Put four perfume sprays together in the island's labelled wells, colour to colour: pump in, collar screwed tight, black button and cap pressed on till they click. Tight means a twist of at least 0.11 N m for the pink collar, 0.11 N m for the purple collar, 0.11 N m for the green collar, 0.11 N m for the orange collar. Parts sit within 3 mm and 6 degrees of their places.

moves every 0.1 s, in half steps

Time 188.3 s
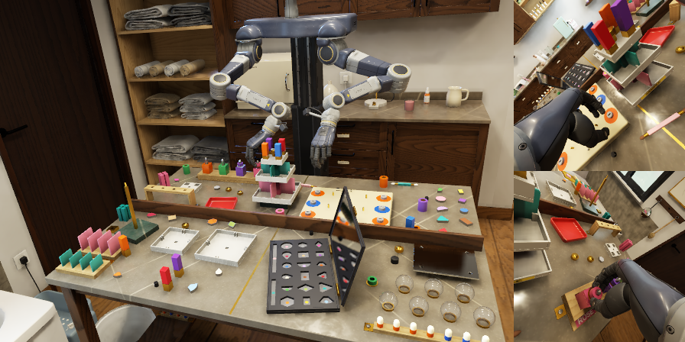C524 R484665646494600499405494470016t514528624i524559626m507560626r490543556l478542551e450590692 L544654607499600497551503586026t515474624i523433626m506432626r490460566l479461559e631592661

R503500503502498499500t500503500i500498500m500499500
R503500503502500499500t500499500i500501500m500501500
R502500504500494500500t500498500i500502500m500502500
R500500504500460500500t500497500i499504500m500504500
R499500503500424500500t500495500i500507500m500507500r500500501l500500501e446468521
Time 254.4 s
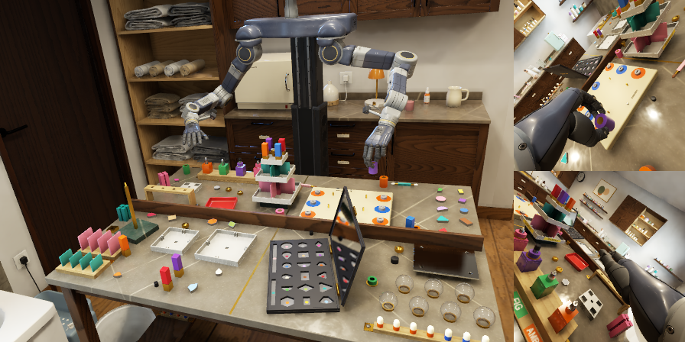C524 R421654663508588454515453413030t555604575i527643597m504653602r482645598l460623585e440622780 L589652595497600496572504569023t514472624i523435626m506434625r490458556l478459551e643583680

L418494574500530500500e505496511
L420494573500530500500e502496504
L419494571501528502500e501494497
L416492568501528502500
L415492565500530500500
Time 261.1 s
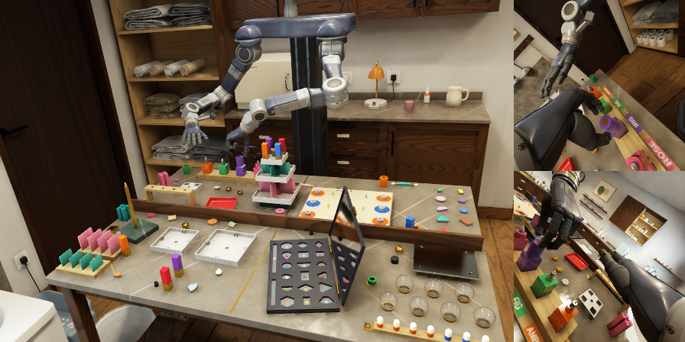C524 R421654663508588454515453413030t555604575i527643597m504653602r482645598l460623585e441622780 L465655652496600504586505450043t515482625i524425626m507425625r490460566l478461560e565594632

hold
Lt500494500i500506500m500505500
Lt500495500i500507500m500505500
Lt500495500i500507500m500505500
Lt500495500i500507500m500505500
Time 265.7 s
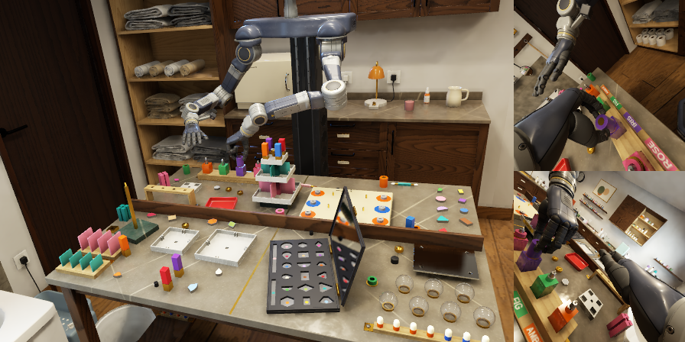C524 R421654663508588454515453413030t555604575i527643597m504653602r482645598l460623585e441622780 L465659653496600504586505450026t515476625i524435626m506435626r490460566l478461560e564596633

Lt501486497i499506498m500502498r500500498l501500498e496490495
Lt501482495i499508497m500504497r500500497
Lt501486496i499506498m500505498l501499497
Lt502486496i499508498m500506498r500500497
Lt502485497i498509498m499507498r500500497l501500498
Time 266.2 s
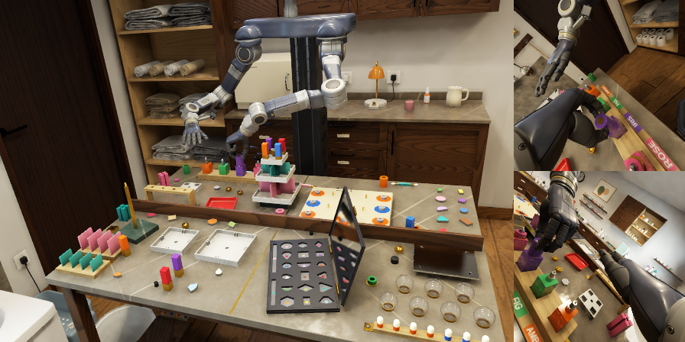C524 R421654663508588454515453413030t555604575i527643597m504653602r482645598l460623585e441622780 L465658653496600504586505450024t515473624i524435626m507434625r490460563l479460557e564595632

L503500503t502484496i498510498l500500498
L503504503i498510497r500500497l500500498
L503506501t502483495l500500498
Lr500499497l500499498
L501502502t501491498i499505499m500503499r500500499l500500499
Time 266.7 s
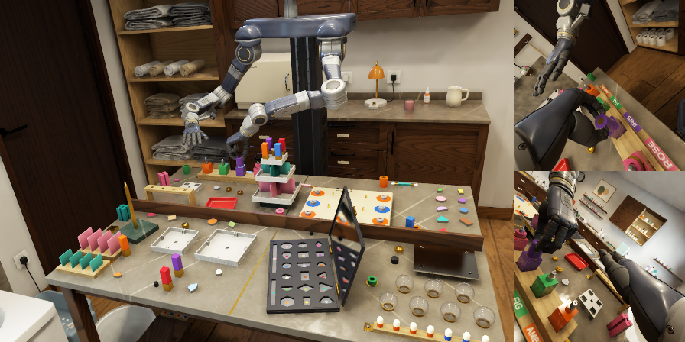C524 R421654663508588454515453413030t555604575i527643597m504653602r482645598l460623585e441622780 L465660653496600504586505450023t515473624i524435626m506435625r491459558l479459553e564595633

Lt500501500i500500501m501500500r500500501l500500501
Lt500502500i500498500m500498500
Lt500503500i500497500m500497500
Lt500503500i500496500m499496500r500500501
Lt500507500i500491500m500492500r500500502l500500501
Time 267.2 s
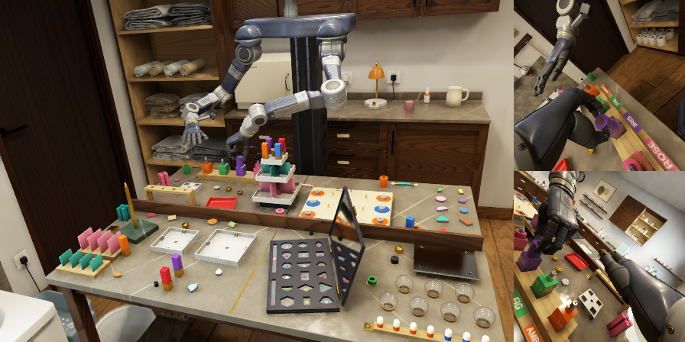C524 R421654663508588454515453413030t555604575i527643597m504653602r482645598l460623585e441622780 L465660653496600504586505450031t515478625i524431626m506431625r491460560l478460555e564596633

Lt500504500i500493499m500494500r500500503l501501502
Lr499499503l501502503
Lr499499503
L503484501r500500502l500500502
L503460501r500500502
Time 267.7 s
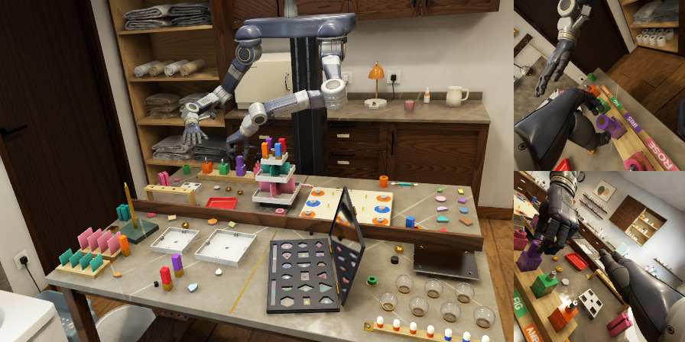C524 R421654663508588454515453413030t555604575i527643597m504653602r482645598l460623585e441622780 L465657653496600504587505450041t515481625i524425625m506426625r490459564l479461558e564595633

L514442496500498500500t500499500i500501500m501500500l500500501
L532438489r500500502l500500501
L557452476500498500500t501497500m500501500r500500501e555474487
L582476463500496500500t500499500i500501500m500501500e577482493
L597494457500494500500t500497500
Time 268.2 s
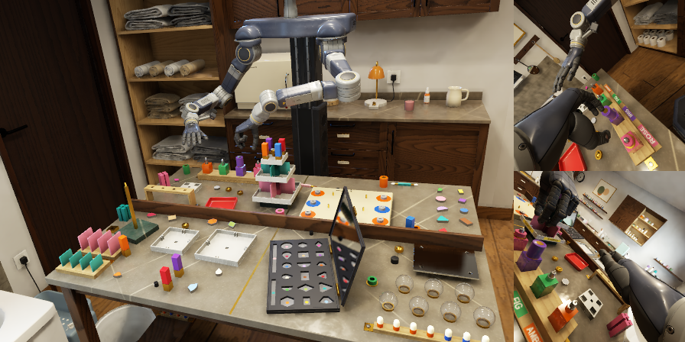C524 R421654663508588454514453413030t555604575i527643597m504653602r482645598l460623585e441622780 L478646646496600503588505453038t515479625i524426625m506427625r490459566l479461559e576588630

L603498456t500499500i500501500m500501500
L603500456499496498500t500497500m500501500e594504521
L601500457499496498500t501492499i500503500m500504499r500500499l500500499e589498525
L601500457499496498500t500498500i500501500m500501500r500501500l501500500e585500531
L600498455500494500500t500501500i500502500m500501500e578502536
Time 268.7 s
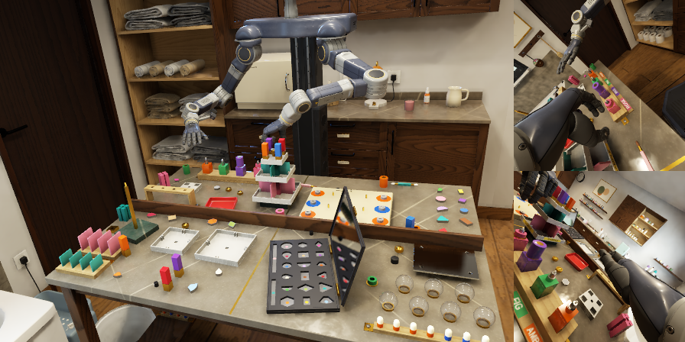C524 R421654663508588454515453413030t555604575i527643597m504653602r482645598l460623585e441623780 L504646635496600502590505456029t516473624i524429625m506429625r490460565l479461559e603590636

L600498455500494500500m500500501r500500501l500500501e571500539
L600500455t500502500m500501500e565498540
L600500455499496498500t500498500e556496539
L600500455499494498500t500492499i500502500m500503499r500500498l500500499e551496539
L599498456499494498500t500498500i500501500m500501500r500500499l501500500e544496538
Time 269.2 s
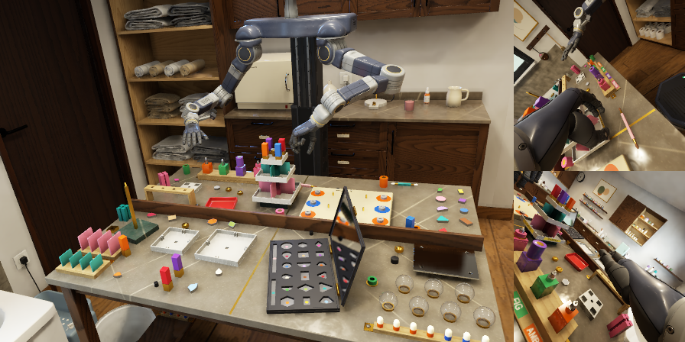C524 R421654663508588454515453413030t555604575i527643597m504653602r482645598l460623585e441622780 L534646621496600502592505461027t515472624i524430625m506431625r490460566l478461559e621589648

L600498455t500494498i500503499m500504499r500500499l501500499e538492534
L599502456500496500500t500501500i500501500m500500501r500500501l501500500e530494529
L593506458500494500500t500495499i500502500m500502500r500500499l500500499e524498525
L581516466t500502501i500499501m500499501r500500501l500500501e514502518
L561532474499498498500t500496499i500502500m500503499r500500499l500500499
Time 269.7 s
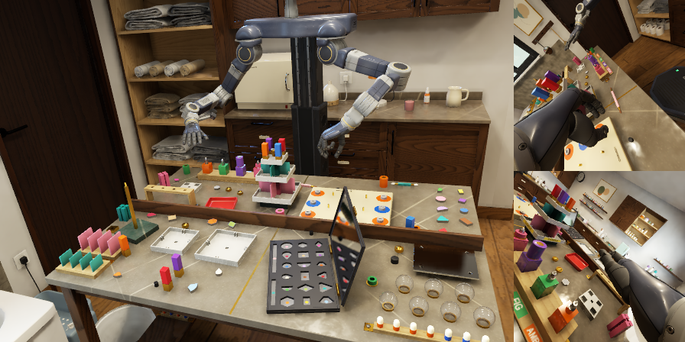C524 R421654663508588454515453413030t555604575i527643597m504653602r482645598l460623585e440622780 L558649610495600501594505465023t515470624i524432625m506432625r490460565l479461559e629589656

L539552484t500504501i500501500m500500501r500500501l500500501
L522570491i500501500m500500501
L507580497m500499500e482534499
L503586501e480534498
L501580502e478534499
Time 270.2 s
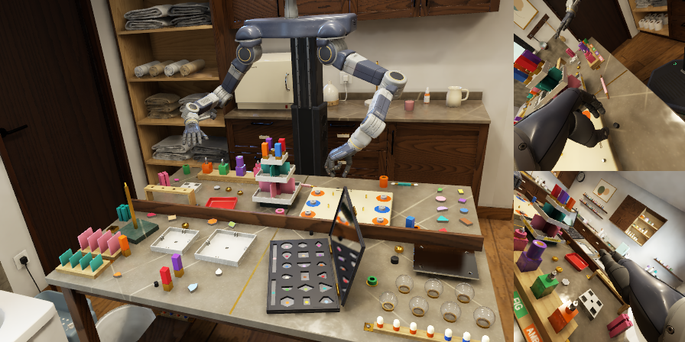C524 R421654663508588454515453413030t555604575i527643597m504653602r482645598l460623585e440623780 L563667608496600502594505465025t515473624i524433625m506433625r490460566l479461560e626597657

L499568503e478530499
L499546503e484520498
L501520502
hold
L501498502
hold
L501498502500498500500
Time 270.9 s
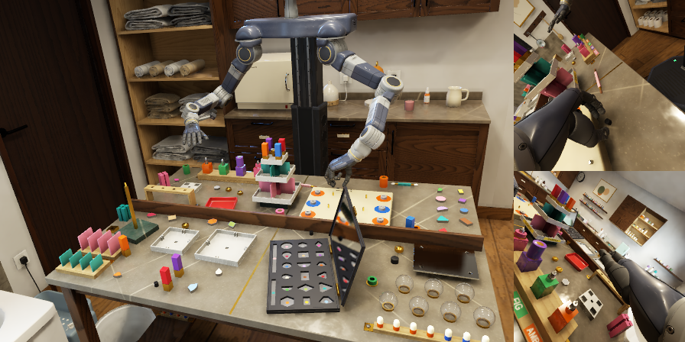C524 R421654663508588454515453413030t555604575i527643597m504653602r482645598l460623585e440623780 L563678608496600501594504465025t515473624i524433625m506433625r490460566l479461560e622602657

L501500502
L502508504
L500516504t500495500i500504500m500504500
L500520504i500505500
L500520504t500495500i500505500m500504500
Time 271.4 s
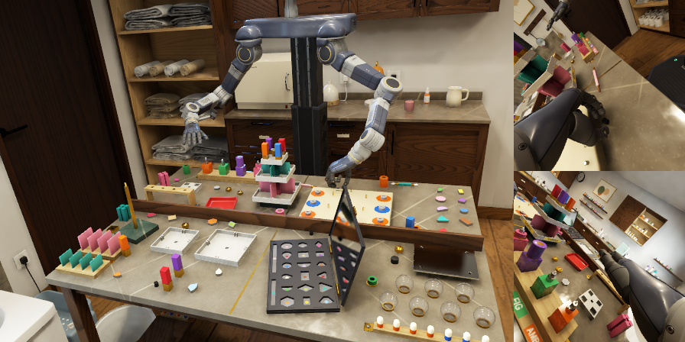C524 R421654663508588454515453413030t555604575i527643597m504653602r482645598l460623585e440623780 L563681608496600502594504466020t515470624i524436625m506436625r490460566l479461560e621604657

L501512502t500495500i500505500m500505500
L501502502t500496500i500505500
Lt500496500i500505500m500505500
Lt500496500i500505500m500505500
Lt500495500i500506500m500505500
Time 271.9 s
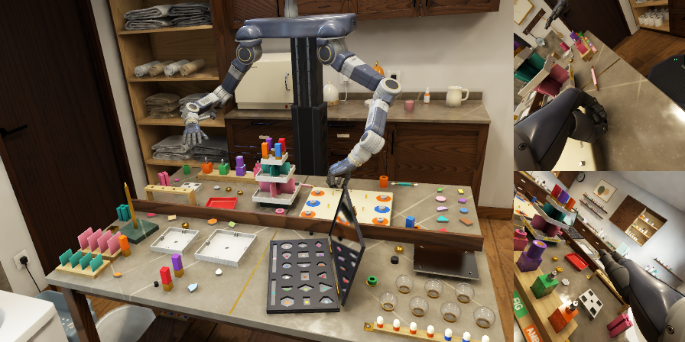C524 R421654663508588454515453413030t555604575i527643597m504653602r482645598l460623585e440623780 L563683608496600502594504466008t515465625i524442626m506442625r490460566l479461560e621605658

Lt500500499i500501500m500505500
Lt500497499i499502499m500501499
Lt501492497i499503498m500502498r500500498l500499498
Lt501492498m500500499r500500497l501500497
Lt500494498
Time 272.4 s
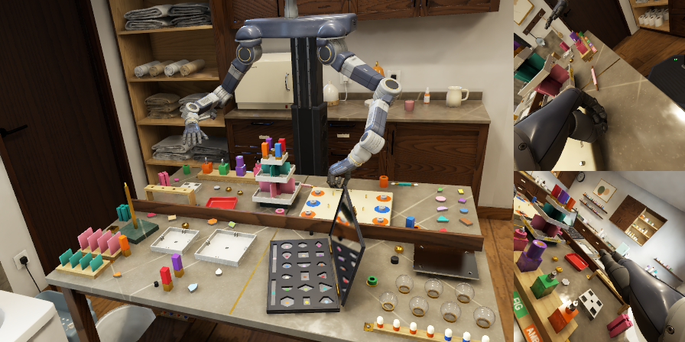C524 R421654663508588454515453413030t555604575i527643597m504653602r482645598l460623585e440623780 L563683608496600502594504466005t515464624i524444625m506444625r490460564l479461558e621605658

Lr500500497l500500497
Lt500496499m500502499
Lt501496499r500499498
hold
hold
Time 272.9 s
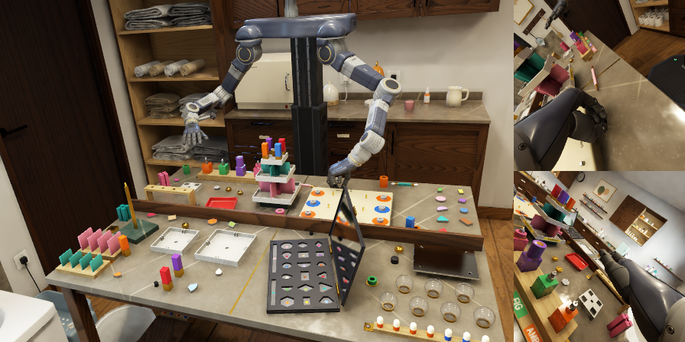C524 R421654663508588454515453413030t555604575i527643597m504653602r482645598l460623585e440623780 L563683608496600502594504466005t515464624i524444625m507443625r490459561l478461555e621605658

hold
Lt501495498r499499499l500499499
L499500503
Lt501494499
hold
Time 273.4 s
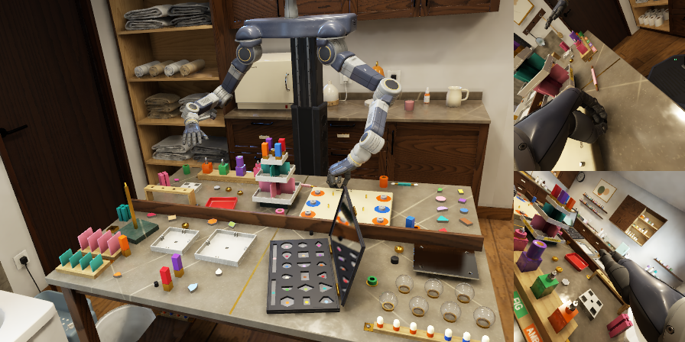C524 R421654663508588454515453413030t555604575i527643597m504653602r482645598l460623585e440623780 L562683608496600502594504466005t515464624i524444625m507443625r490458560l478460554e621605658

hold
Lr500500499
L501484502m500503499
L499460503l501500499
L488448518500498500500e523476508
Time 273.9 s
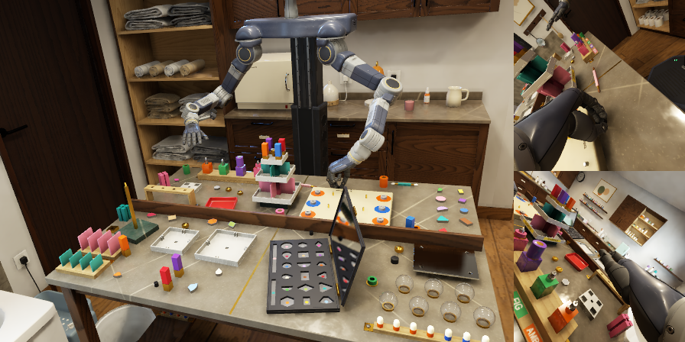C524 R421654663508588454515453413030t555604575i527643597m504653602r482645598l460623585e440623780 L562679608496600502594504466005t515464625i524444625m507444625r490458559l478460554e622603658

L465450545500494500500e528482521
L448460568500492500500e528492529
L438468579500490500500e524498531
L432472581501488502500e517500525
L430474580501488502500e512500517
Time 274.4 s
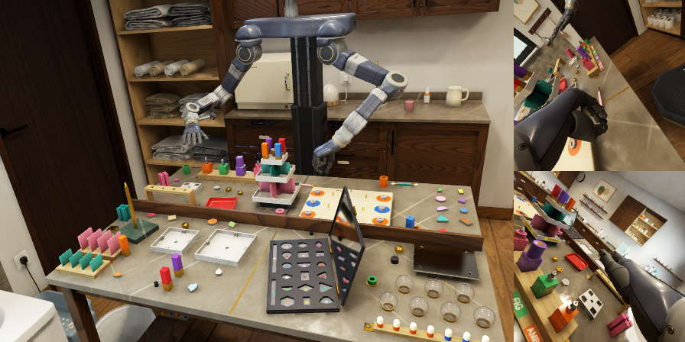C524 R421654663508588454515453413030t555604575i527643597m504653602r482645598l460623585e440622780 L548669625496600501596504474005t515464625i524444625m507444625r490458559l479460554e629601665

L427474574500490500500e503500503
L424474567500490500500e493500488
L420474556501488502500e483500475
L416474547501488502500
L411474536501488502500
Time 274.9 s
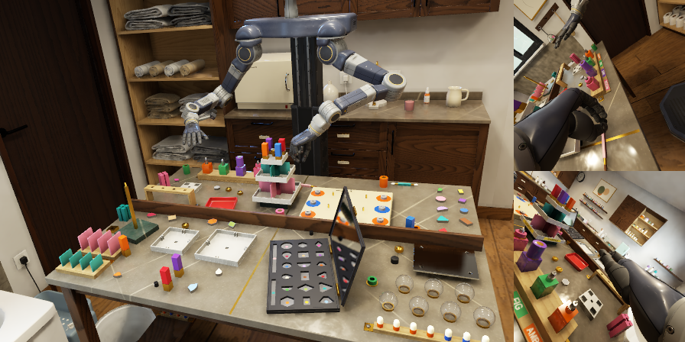C524 R421654663508588454515453413030t555604575i527643597m504653602r482645598l460623585e440622780 L527662642496600500599504484005t515464625i524444625m507444625r490458559l479460554e626601660

L406474525501488502500
L403474517500488500500
L398474511498488501500
L396474505498488501500
L398474505501488502500e403508452
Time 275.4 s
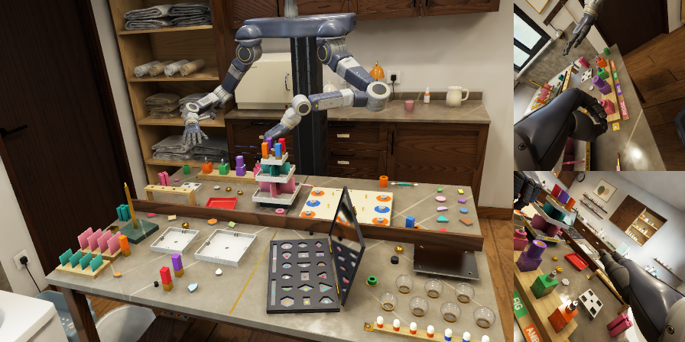C524 R421654663508588454515453413030t555604575i527643597m504653602r482645598l460623585e440622780 L499655645496600500600504494005t515464625i524444625m507444625r490458559l479460554e605606646

L415484504501490502500
L440500502
L468508501498496501500
L491506499t502493498
hold
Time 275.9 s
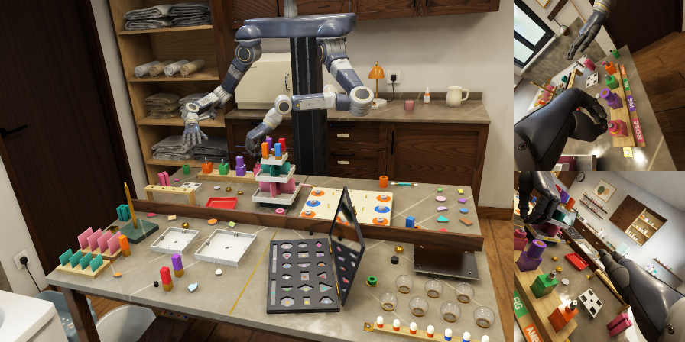C524 R421654663508588454515453413030t555604575i527643597m504653602r482645598l460623585e441622780 L484654646495600499600505500005t515464625i524444625m507444625r490458559l479460554e591607641

L503500501501500502500
hold
hold
L503498501
hold
L504498500
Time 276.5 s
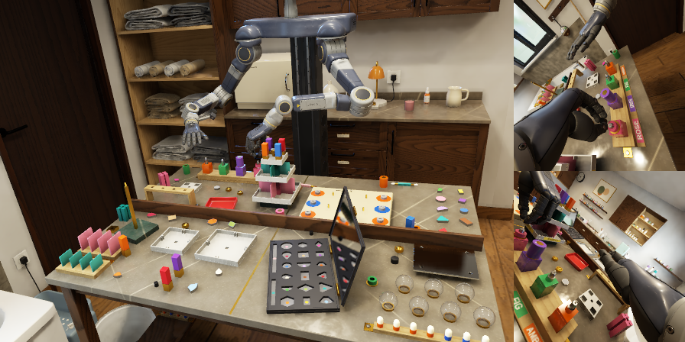C524 R421654663508588454515453413030t555604575i527643597m504653602r482645598l460623585e441622780 L484654646495600500600505500005t516463625i524443625m507444625r490458559l479460554e591607641

hold
hold
hold
L504512500496500500500
L504524500494500501500
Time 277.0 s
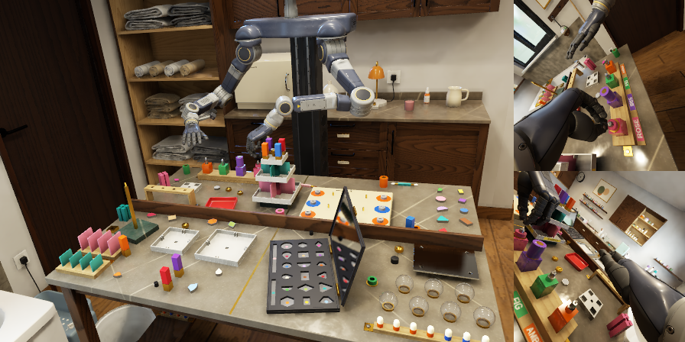C524 R421654663508588454515453413030t555604575i527643597m504653602r482645598l460623585e441622780 L485655645495600498600505500005t516463625i524443625m507444625r490458559l479460554e591608642

L505520502t500494498m499502499
hold
hold
L501498502
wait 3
L501498502
hold
